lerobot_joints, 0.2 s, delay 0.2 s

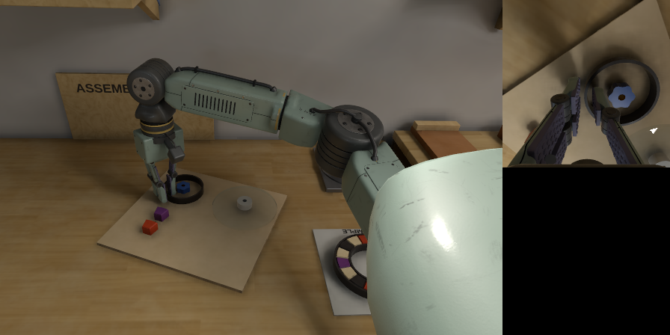R joints -6 103 -88 68 101 -97 40, 697 405 34, 0 0 -100, 57 -82 0, 15. Torso joints 611. Base. Camera 44 261 543, 82 -5 -57, -4 -100 3
{"j1.pos": -5.8, "j2.pos": 102.9, "j3.pos": -87.8, "j4.pos": 68.2, "j5.pos": 101.3, "j6.pos": -96.8, "j7.pos": 40.1, "grip.pos": 12, "t1.pos": 610.7, "forward.pos": 0.0, "left.pos": 0.0, "turn_left.pos": 0.0}

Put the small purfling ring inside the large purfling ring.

{"j1.pos": -5.8, "j2.pos": 102.9, "j3.pos": -87.8, "j4.pos": 68.2, "j5.pos": 101.3, "j6.pos": -96.8, "j7.pos": 40.1, "grip.pos": 0, "t1.pos": 610.7, "forward.pos": 0.0, "left.pos": 0.0, "turn_left.pos": 0.0}
